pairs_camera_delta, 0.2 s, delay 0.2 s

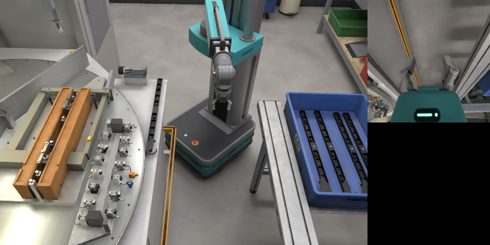R 171 -65 1407, 1 70 72, 100 2 -4, 54. Camera 1930, 0 -70 -72

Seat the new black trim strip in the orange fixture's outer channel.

position x=-121 y=-18 z=+18 rotation rx=+0.0 ry=-0.3 rz=+0.3
